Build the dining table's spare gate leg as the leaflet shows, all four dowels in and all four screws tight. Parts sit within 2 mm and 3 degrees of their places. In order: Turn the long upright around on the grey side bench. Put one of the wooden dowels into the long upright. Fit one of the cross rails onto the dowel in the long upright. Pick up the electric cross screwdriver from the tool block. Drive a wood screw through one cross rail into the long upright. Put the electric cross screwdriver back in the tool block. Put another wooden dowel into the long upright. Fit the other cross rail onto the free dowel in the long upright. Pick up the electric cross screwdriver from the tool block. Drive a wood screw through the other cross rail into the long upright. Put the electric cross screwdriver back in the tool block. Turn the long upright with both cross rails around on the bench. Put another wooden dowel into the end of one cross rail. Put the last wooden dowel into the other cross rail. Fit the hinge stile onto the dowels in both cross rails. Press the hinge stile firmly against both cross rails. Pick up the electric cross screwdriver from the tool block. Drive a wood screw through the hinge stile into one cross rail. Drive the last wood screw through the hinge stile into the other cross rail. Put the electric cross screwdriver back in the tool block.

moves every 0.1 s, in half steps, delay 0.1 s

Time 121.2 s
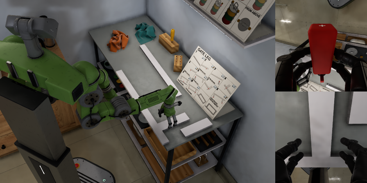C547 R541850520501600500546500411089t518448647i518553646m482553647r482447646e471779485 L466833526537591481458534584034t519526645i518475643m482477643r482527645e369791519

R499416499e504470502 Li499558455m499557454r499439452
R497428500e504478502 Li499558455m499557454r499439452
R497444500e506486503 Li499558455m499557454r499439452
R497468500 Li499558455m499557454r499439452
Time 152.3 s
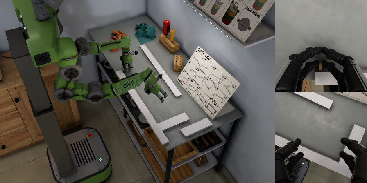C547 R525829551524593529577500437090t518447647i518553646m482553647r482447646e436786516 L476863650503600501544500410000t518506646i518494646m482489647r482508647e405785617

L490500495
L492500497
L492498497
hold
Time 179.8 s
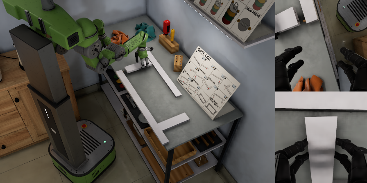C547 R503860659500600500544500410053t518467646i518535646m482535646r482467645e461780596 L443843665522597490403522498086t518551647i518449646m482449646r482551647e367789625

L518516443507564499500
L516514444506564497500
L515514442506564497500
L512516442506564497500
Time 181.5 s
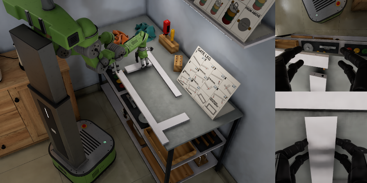C547 R503860659499600500544501410053t518467646i518535646m482535646r482467645e461780596 L450852637509598481458521588086t518551647i518449646m482449646r482551647e372794622

R494512500 L490514495i500506500m500505500r500495500
R494510500 L487518495t500498500i500506500m500505500r500495500
R493512498 L487520495i500506500m500505500r500495500
R496510498 L487522495t500498500i500505500m500505500r500495500
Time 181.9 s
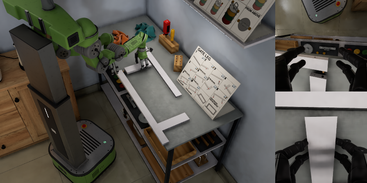C547 R503863659500600500544500410053t518467646i518535646m482535646r482467645e460781597 L449855637509598481458521588075t518547647i518456646m482455646r482545647e370795621

R496506498 L490522495500498500500t500497500i500505500m500505500r500495500
R497504497 L494520497t500496500i500505500m500505500r500495500
L499516499t500495500i500505500m500505500r500495500
L500516500t500495500i500505500m500505500r500495500
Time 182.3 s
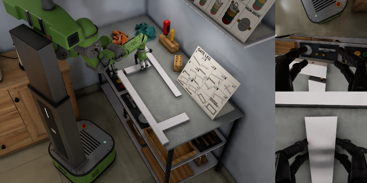C547 R502865658500600500544500410053t518467646i518535646m482535646r482467645e460781597 L447860636509598481457521588066t518544647i518462646m482461646r482539647e369796621

L501514501t500495500i500505500m500505500r500495500
L501514501t500495500i500505500m500505500r500495500
L501512499t500495500i500505500m500505500r500495500
L501508499t500495500i500504500m500505500r500495500
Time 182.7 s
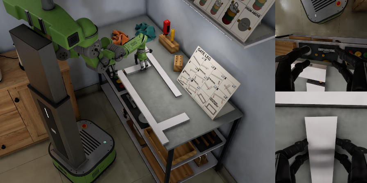C547 R502865658500600500544500410053t518467646i518535646m482535646r482467645e460782597 L448864636509598481457521588053t518537647i518468646m482467646r482533647e370798621

L500504500t500495500i500504500m500505500r500495500
Lt500495500i500504500m500505500r500495500
Lt500495500i500504500m500505500r500495500
Lt500495500i500504500m500505500r500495500
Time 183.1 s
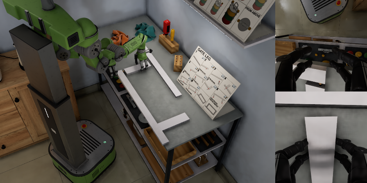C547 R502865658500600500544500410053t518467646i518535646m482535646r482467645e460782597 L448865637509598481457521588043t518531647i518472646m482472646r482528647e370798621

Lt500495500i500504500m500505500r500495500
Lt500495500i500504500m500505500r500495500
Lt500495500i500504500m500505500r500495500
Lt500495500i500504500m500505500r500495500
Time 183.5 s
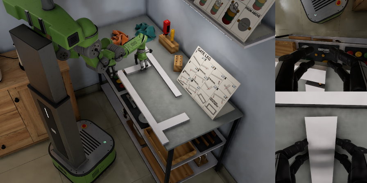C547 R502865658500600500544500410053t518467646i518535646m482535646r482467645e460782597 L448864637509598481457521588031t518524647i518477646m482478646r482522647e370798621

Lt500495500i500504500m500505500r500495500
R497498497 Lt500495500i500504500m500505500r500495500
Lt500495500i500504500m500505500r500495500
Lt500495500i500504500m500505500r500495500
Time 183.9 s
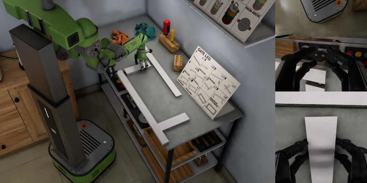C547 R502865658500600500544500410053t518467646i518535646m482535646r482467645e460782597 L448864637509598481457521588022t518519647i518481646m482483646r482517647e370798621

Lt500495500i500504500m500505500r500495500
Lt500495500i500504500m500505500r500495500
Lt500495500i500504500m500505500r500494500
Lt500495500i500504500m500505500r500494500
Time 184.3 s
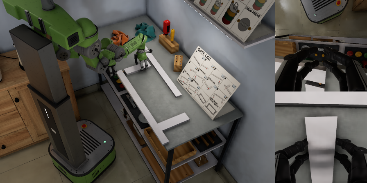C547 R502865658500600500544500410053t518467646i518535646m482535646r482467645e460782597 L448864637509598481457521588009t518512647i518486646m482490647r482510647e370798621

R497498500 Lt500495500i500504500m500505500r500494500
Lt500495500i500504500m500504500
Li500504501
Li500504500
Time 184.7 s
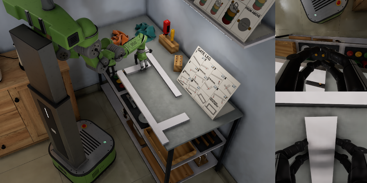C547 R502865658500600500544500410053t518467646i518535646m482535646r482467645e460782597 L448864637509598481457521588000t518506647i518491646m482493647r482506648e370798621

Li500505500
Lt501487493i500518490m500520489r500480489
Rt500544479i500438462m500438460 Lt501473483i500535475m500538473r500463473
Lt500462469i500548454m500550451r500450451
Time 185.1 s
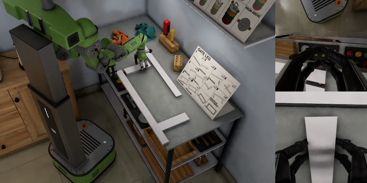C547 R502865658500600500544500410053t518467646i518535646m482535646r482467645e460782597 L448864637509598481457521588000t519504646i518494646m482495646r482505647e370798621

R494498497 Lt500457459i500552438m500554435r500446434
R492498497 L500498500
R489500494 L503498500i500552439m500553436
R488500492 L504498502t500459461m500553437r500446436
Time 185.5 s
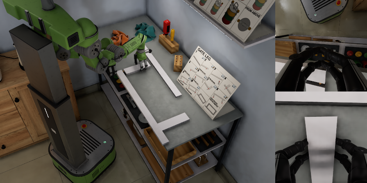C547 R501865658500600500544500410053t518467646i518535646m482535646r482467645e459782596 L448864637509598481457521588000t518502645i518494645m482496645r482504646e370798621

R488500492 L504498502i500552440
R486502494 L504496502
R486502494 L504496502
R485502492 L504496502
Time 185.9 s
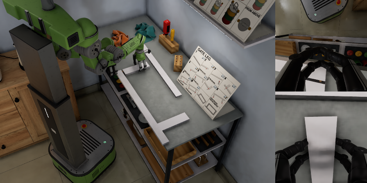C547 R499865657501600500544500410053t518467646i518535646m482535646r482467645e458783595 L449864637509598481457521588000t518502644i518494645m482496645r482504646e371797621

R483504491 L504496502
R482504489 L507496502
R482506489 L508494503
R482506489 L510494505
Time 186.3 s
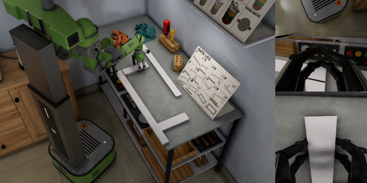C547 R497865656501600500544500410053t519467646i518535646m482535646r482467645e456784593 L449864637508598481457521588000t518502644i518494645m482496645r482504646e372797622

R482506489t500545477m500438461
R482506489 L513492505500500497500
hold
hold
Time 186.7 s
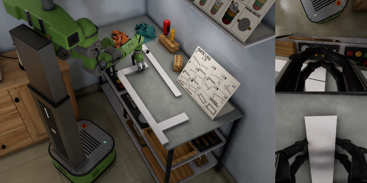C547 R497865656501600500544500410053t519467646i518535646m482535646r482467645e456784592 L449864637508598481457521588000t518502644i518494645m482496645r482504646e372797622

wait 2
R483508491
R482508489 L514492506
R482510489 L517490506
R481510488 L517490506
R479510489 L518490508
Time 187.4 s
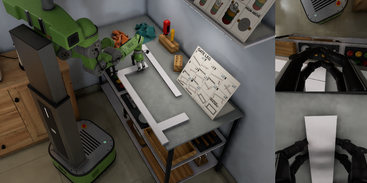C547 R497865656501600500544500410053t519467646i518535646m482535646r482467645e455784592 L449864637508598481457521588000t518502644i518494645m482496645r482504646e372797622

R479512489 L521490508
R478512488 L521488508
L521488508
R476514486 L522488509
